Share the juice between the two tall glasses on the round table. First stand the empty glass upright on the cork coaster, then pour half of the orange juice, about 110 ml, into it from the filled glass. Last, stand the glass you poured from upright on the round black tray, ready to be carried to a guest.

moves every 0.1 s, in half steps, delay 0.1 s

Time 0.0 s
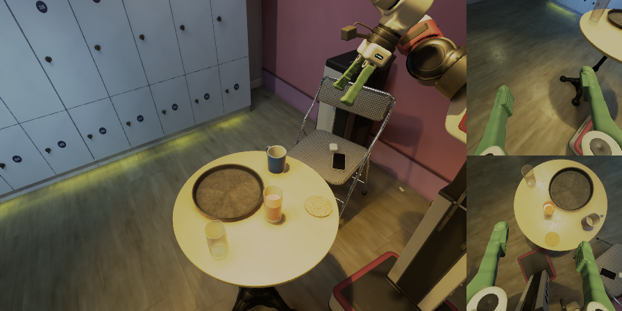C542 R559591400450586491514518597100e590538464 L584666250417550526513472595100e677634271

hold
R500506500 L500506500
R500520500e500518500 L500520500e500518500
R500536500e500536500 L500534500e500536500
R500544500e500544500 L500544500e500544500
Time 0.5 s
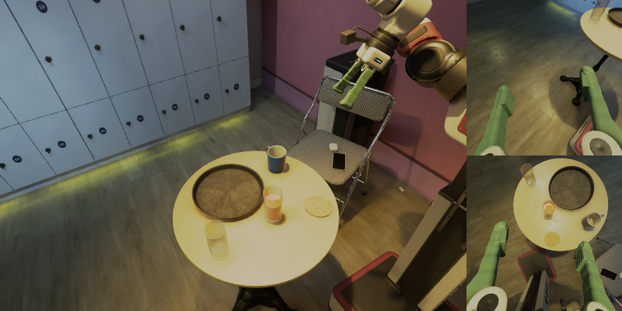C542 R559595400450586491514518597100e590539464 L584669250417550526513472595100e677636272

R500544500e500542500 L500544500e498542501
R500536500e500540500 L500538500e500540500
R500522500e503532500 L500524500e503530498
hold
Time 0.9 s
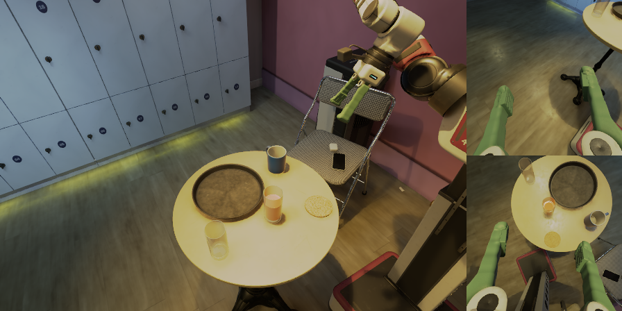C542 R559603400450586491514518597100e590549464 L584678250417550526513471595100e677645272

hold
hold
hold
hold
R492498496498498501500
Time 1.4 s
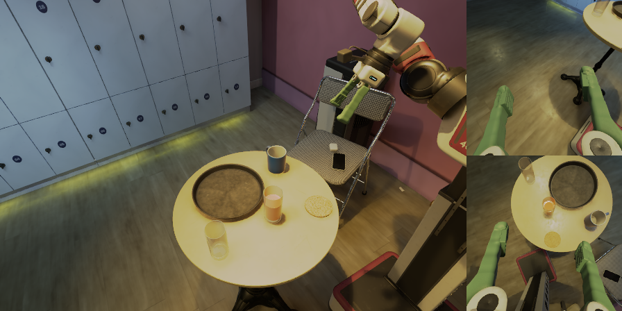C542 R559604400450586491514518597100e590551464 L584678250417550526513472595100e677647271

R481494489495494504500
R465488481492490509500
R448480472489486511500
R428472465485482517500
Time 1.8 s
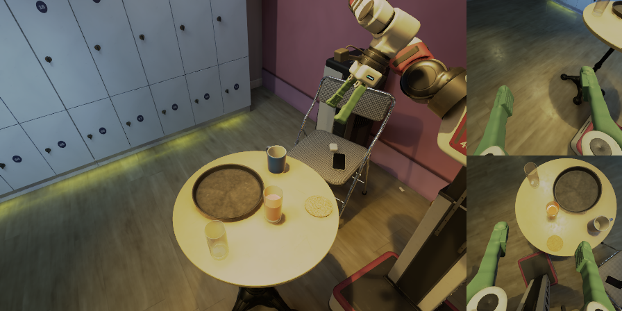C542 R555602398448584486509522597100e587554465 L584678250417550526513472595100e677647271

R411468460481480522500e441566505
R402470461481482525500e444566500
R397472468483486523500
R395478475485490524500
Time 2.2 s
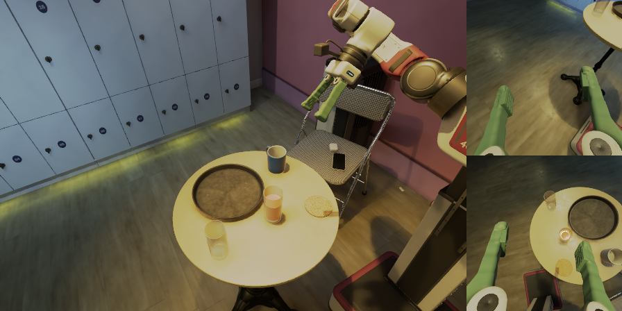C542 R537596390440573468492534594100e577565465 L584678250417550526513472595100e677647271

R393484479485492524500
R392496484490496523500
R391510490493500520500
R394526493495504516500
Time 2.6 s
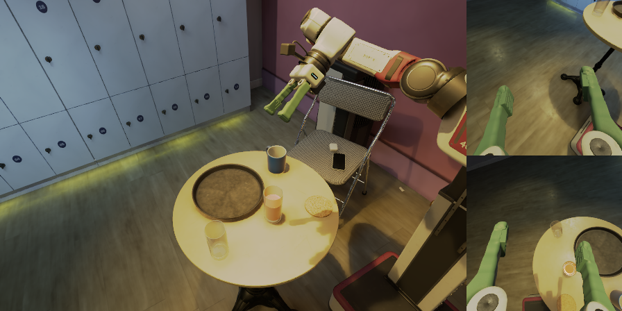C542 R514593385432560458480541589100e565583461 L584678250417550526513472595100e677647271

R399540497500504513500
R409554496506504511500
R419566496508506507500
R431578495511506504500
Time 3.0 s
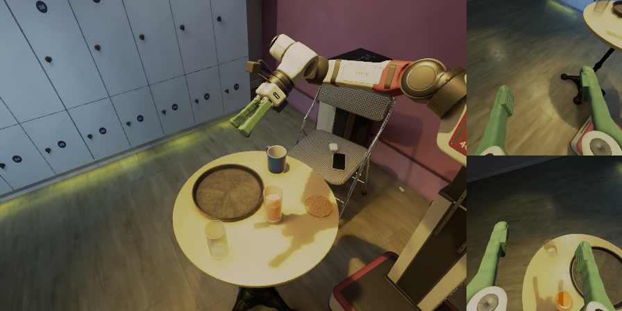C542 R492602384426553459478539589100e558601452 L584678250417550526513472595100e677647271

R440586493513506500500
R450594488514504499500
R461600485518502497500
R471602482518500494500
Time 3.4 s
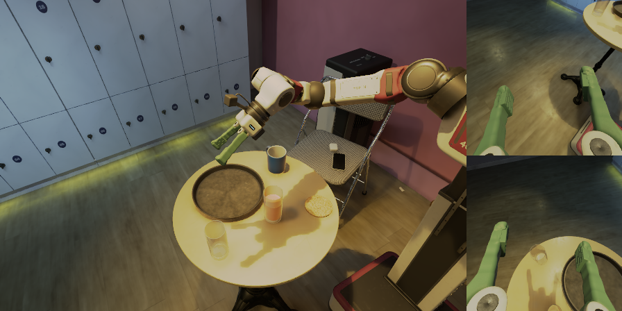C542 R478620382425556466481530593100e555616441 L584678250417550526513472595100e677647271

R482602476520498493500
R492604473520494493500
R500604470521494491500
R508602468521492489500
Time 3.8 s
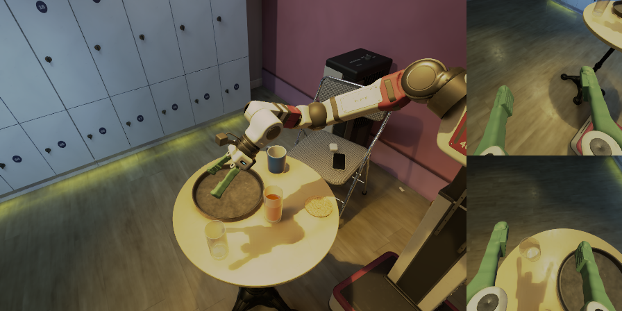C542 R473643377429565473480518596100e555627429 L584678250417550526513472595100e677647271

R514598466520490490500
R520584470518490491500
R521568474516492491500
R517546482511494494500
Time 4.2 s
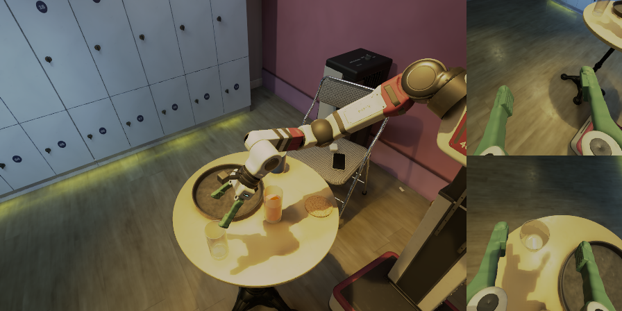C542 R476665370435574479474504596100e558635418 L584679250417550526513472595100e677647271

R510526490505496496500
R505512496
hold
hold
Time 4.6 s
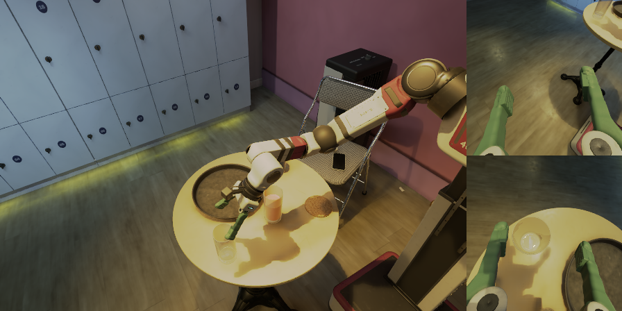C542 R478672367438577481471500596100e559637415 L584678250417550526513472595100e677647271

hold
R505500496502498499500
R511502494502494499500
R520504493502488496500
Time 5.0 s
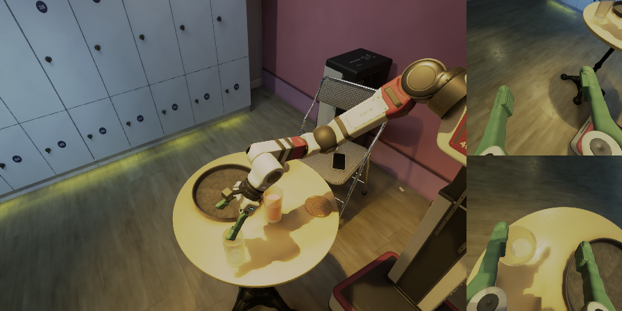C542 R479672367439577481470500595100e559637415 L584678250417550526513472595100e677647271

R529506488502482493500
R535506483504478492500
R538510484504478492500
R527520482502480493500
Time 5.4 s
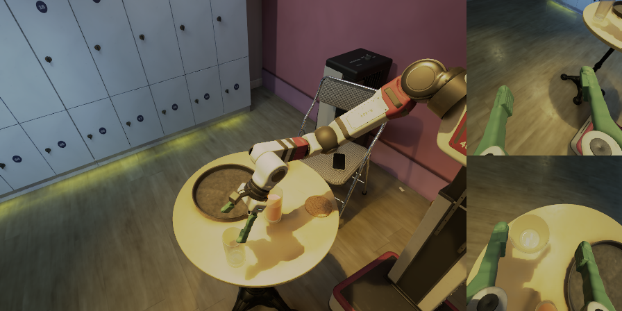C542 R485673364446580475457499590100e561638416 L584678250417550526513472595100e677647271

R512532483502486493500
R495546484502492496500
R482554483
R480550487
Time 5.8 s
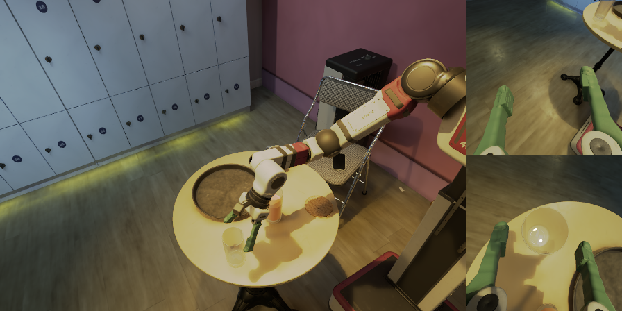C542 R487682360452583471449500586100e561640413 L584678250417550526513472595100e677647271

R481540489
R487530493
R492518496
R497508500
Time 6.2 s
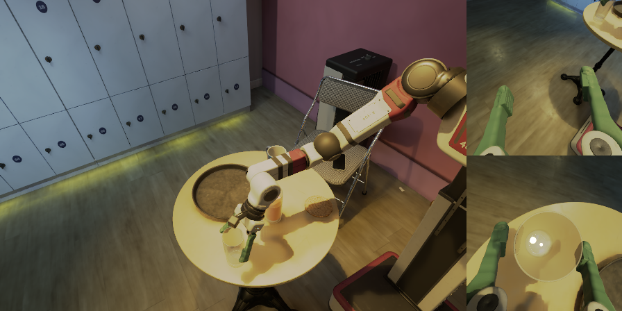C542 R483690358452583471449500586100e560638408 L584679250417550526513472595100e677647271

hold
R500500500
hold
R500500500500500500460
R500500500500500500460
R498500501500500500460
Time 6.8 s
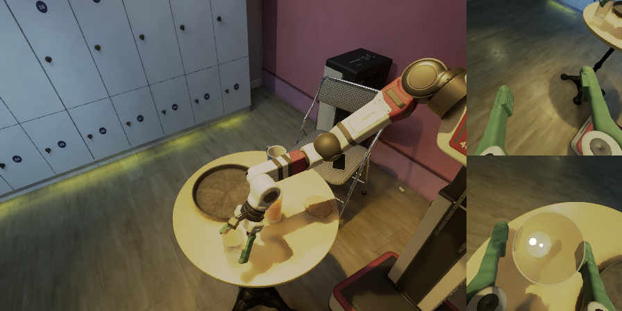C542 R483691358451583471449500586100e560638407 L584678250417550526513472595100e677647271

hold
R500498500500500500460
R500498500500500500463
hold
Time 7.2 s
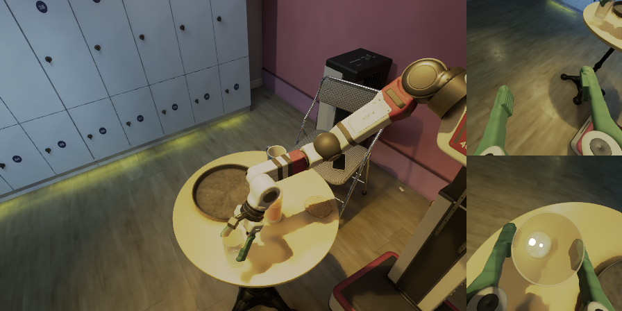C542 R483690358451583471449500586077e560638407 L584678250417550526513472595100e677647271

hold
hold
hold
hold
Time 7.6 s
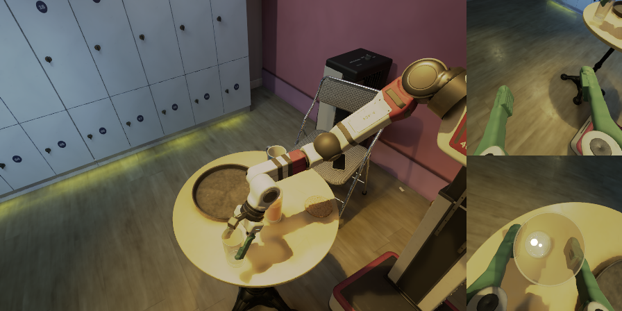C542 R483690358451583471449500586065e560638407 L584678250417550526513472595100e677647271

hold
hold
hold
R500492500
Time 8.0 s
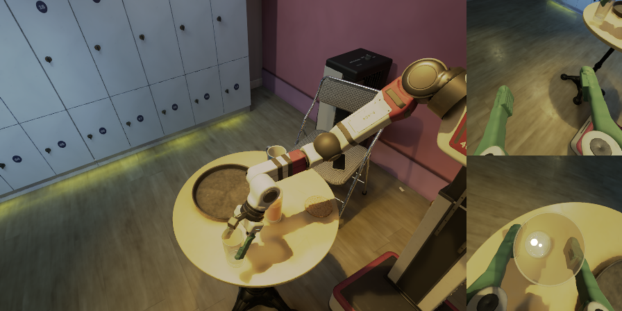C542 R483690358451583471449500586065e560638407 L584678250417550526513472595100e677647271

R500478500
R500458500
R507442500500498500500
R523436500500494500500
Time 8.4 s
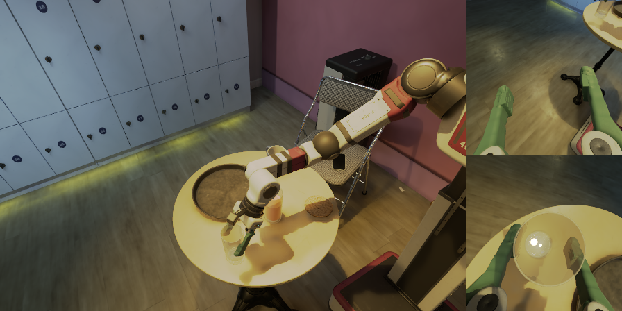C542 R483684358452583471449500586065e559638408 L584679250417550526513472595100e677647271

R540442502500490500500
R565462503499486498500
R586478504499480498500
R599490505500476500500
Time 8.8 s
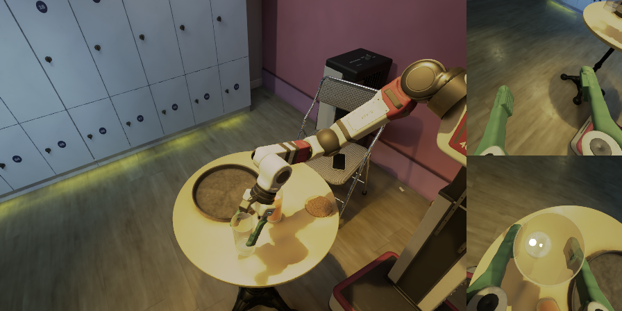C542 R494674358454583467442500581065e562640415 L584679250417550526513471595100e677647271

R606494504500474500500
R609496507499472498500
R606496517499472498500
R603498529500472497500
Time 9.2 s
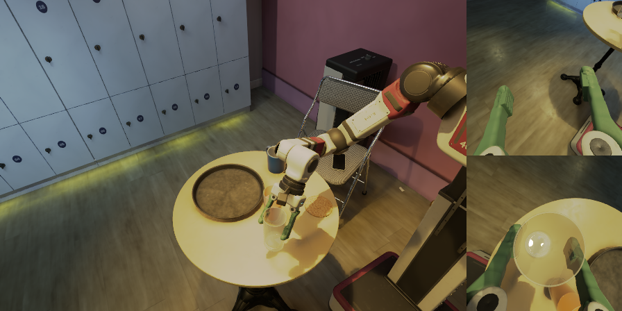C542 R517672360461582459427499568065e573648425 L584679250417550526513471595100e677647271

R600498539500472497500
R592500551499470498500
R584502564500470500500
R576502573500472500500
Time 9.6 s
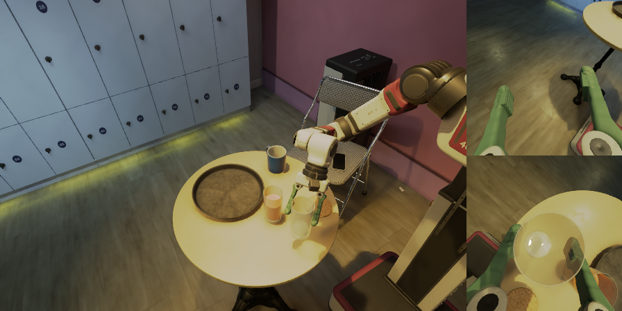C542 R537672370470582452414499551065e584648441 L584679250417550526513471595100e677647271

R568502582500472497500
R561504587500472497500
R555506589500474500500
R551508587500476500500
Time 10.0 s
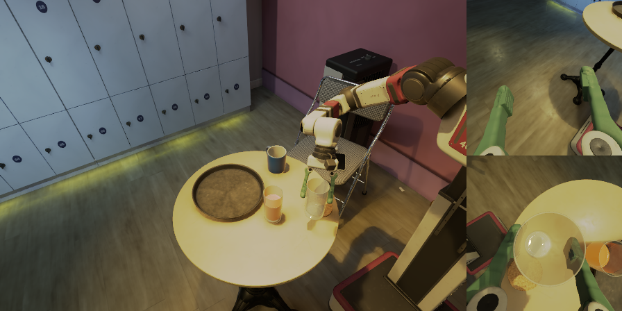C542 R552673388482582446405500532065e593632465 L584678250417550526513472595100e677647271

R548510582500478500500
R536522563500484500500
R523534540500490500500
R512534519502494499500
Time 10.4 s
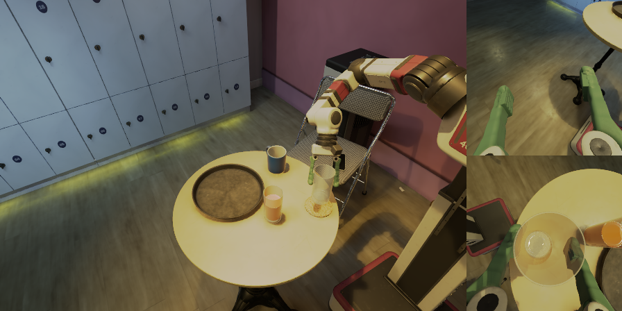C542 R561677404489582444402500519065e603614477 L584678250417550526513472595100e677647271

R505524506
R500512500
hold
hold
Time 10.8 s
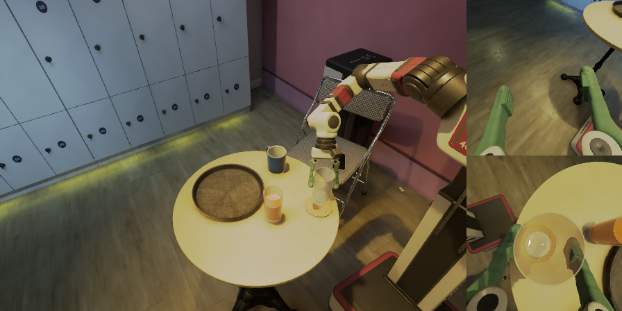C542 R561682405491583444401500517065e607618476 L584678250417550526513472595100e677647271

hold
R500506500
R500514500
R500524500
R501528502
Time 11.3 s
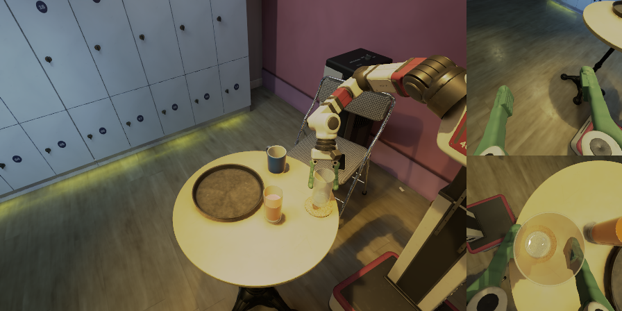C542 R561683405491583444401500517065e608621476 L584678250417550526513472595100e677647271

R502522499
R500514500
R501510502
R501506502
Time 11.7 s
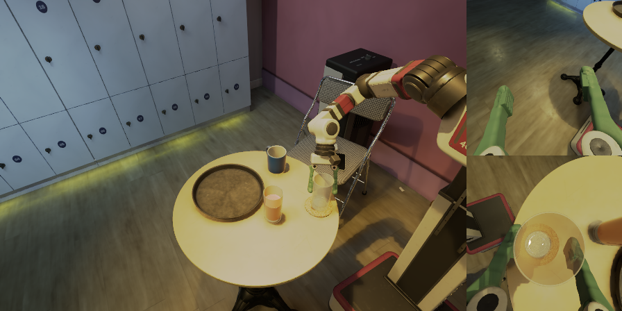C542 R562688405491583444401500517065e610626473 L584678250417550526513472595100e677647271

hold
hold
R500502500
hold
R500500500500500500500
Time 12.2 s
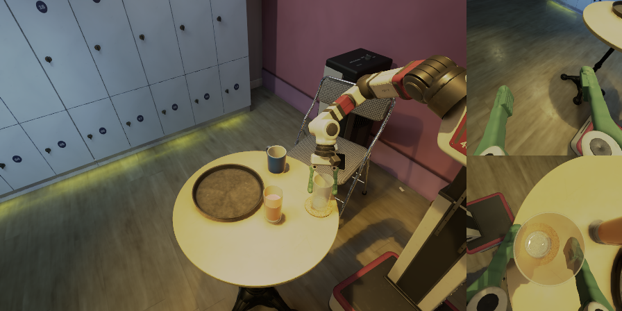C542 R562689406490583444401500517065e611627473 L584678250417550526513472595100e677647271

hold
hold
hold
R500498500
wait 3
R500500500500500500535
hold
hold
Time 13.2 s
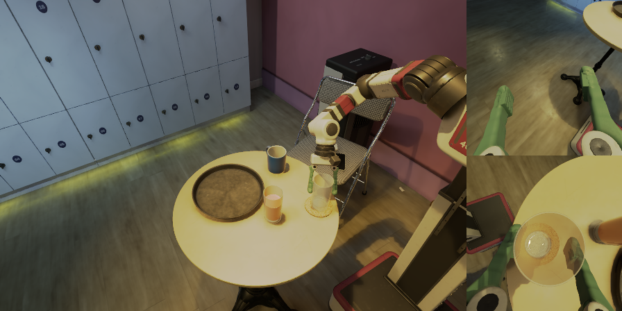C542 R562689406490583445401500517065e611627473 L584678250417550526513472595100e677647271

hold
hold
hold
hold
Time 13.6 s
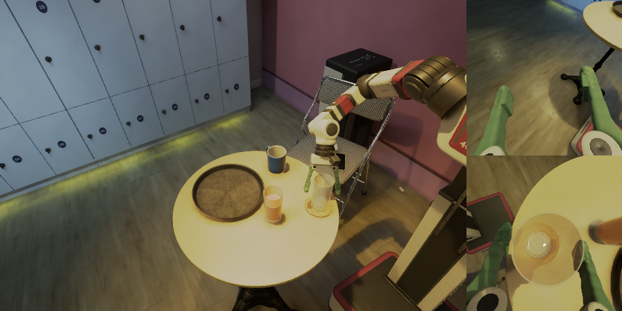C542 R562689406490583444401500517096e611627473 L584678250417550526513472595100e677647271

hold
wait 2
R500492500
R501480502
R501462504
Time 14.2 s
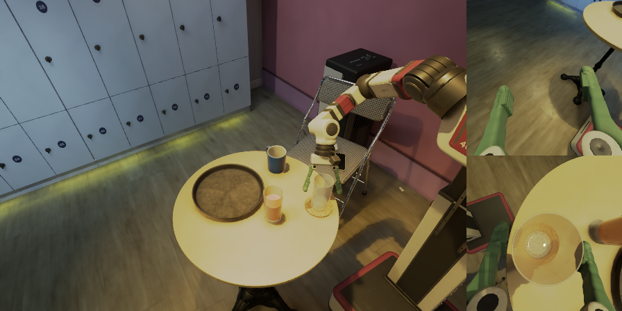C542 R562688406490583444401500517100e610626473 L584678250417550526513472595100e677647271

R499446506
R500436507
R496432505498502501500
R480438500497510500500
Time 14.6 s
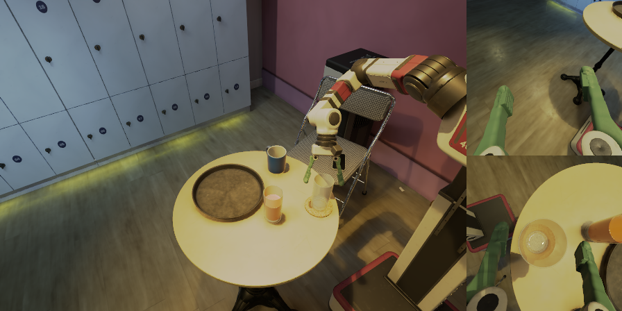C542 R562677407490583445401500517100e604611479 L584678250417550526513472595100e677647271

R459448496497518500500
R440464493497526502500
R427476490495532504500
R420490491495536504500
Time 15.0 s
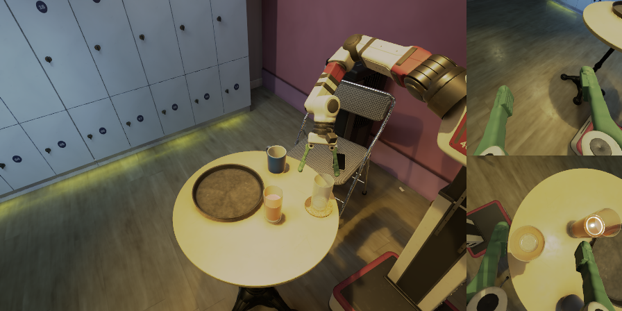C542 R554666406483582445404500529100e594593479 L584678250417550526513472595100e677647271

R418502492495536504500
R420512491495536504500
R423520491495534504500
R431522492497530502500
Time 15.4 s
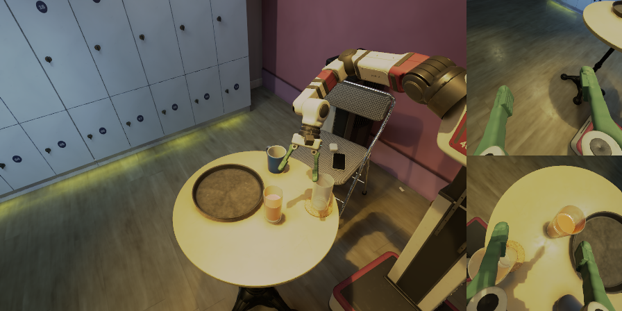C542 R536666404467580449416500553100e591607476 L584678250417550526513472595100e677647271

R445522494498526501500
R463516498498518501500
R479510499500510503500
R492504499
